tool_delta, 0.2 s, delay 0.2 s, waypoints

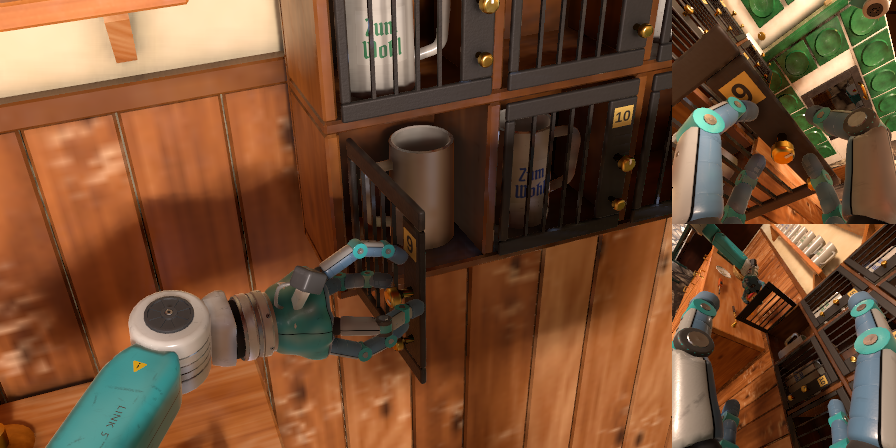R 514 286 552, -99 7 13, 13 -1 99, 126, tips 0 -73 123, 72 0 123, 0 72 123, -72 0 123. L 26 432 560, 93 10 37, 38 -19 -90, 52, tips 0 33 123, 37 0 124, 0 -33 123, -32 0 123. Camera 549, -4 53 85, 100 7 0

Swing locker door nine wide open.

R500500500 L507501445500500500502t500502500i497500499m500498500r498500500
